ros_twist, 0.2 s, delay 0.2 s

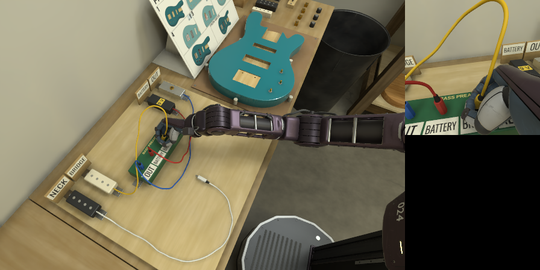R 655 -75 36, 37 61 -70, 86 -51 1, 0, tips 17 34 89, 16 42 91, 5 38 52, -9 36 47, -18 35 43. Base. Camera 414 196 656, 18 -48 -86, -93 -38 1

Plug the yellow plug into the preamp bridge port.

twist: {linear: {x: 0.000, y: 0.000, z: 0.003}, angular: {x: -0.15, y: 0.28, z: -0.03}}
gripper: {position: 0.000}
thumb: {thumb_x: 0.004, thumb_y: 0.005, thumb_z: -0.003}
index: {index_x: 0.000, index_y: 0.000, index_z: 0.000}
middle: {middle_x: 0.000, middle_y: 0.000, middle_z: 0.000}
ring: {ring_x: 0.000, ring_y: 0.000, ring_z: 0.000}
little: {little_x: 0.000, little_y: 0.000, little_z: 0.000}
cmd_vel: {linear: {x: 0.000, y: 0.000}, angular: {z: 0.00}}
